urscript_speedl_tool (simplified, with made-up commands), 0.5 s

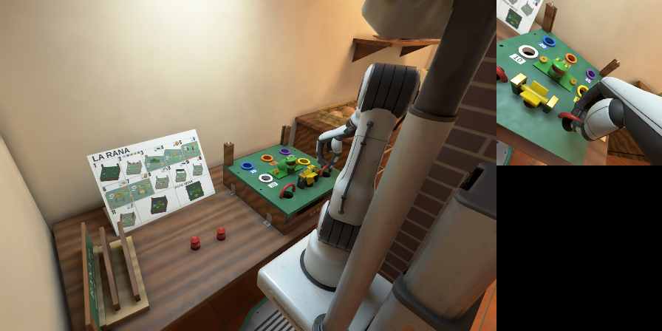R 376 542 928, 8 99 -9, -63 12 76, 7, tips 21 52 176, 33 81 178, 8 80 178, -14 61 79, -31 60 72. Base. Camera 705, 3 52 85, 100 -5 0

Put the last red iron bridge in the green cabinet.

speedl(in_tool([0.000, -0.001, -0.002, 0.00, 0.00, 0.00]), a=5)
rq_move(234)
set_thumb([-0.003, -0.046, 0.015])
set_index([0.004, 0.027, 0.008])
set_middle([0.002, 0.029, 0.012])
set_ring([0.000, 0.000, 0.000])
set_little([0.000, 0.000, 0.000])
set_base([0.000, 0.000, 0.000])
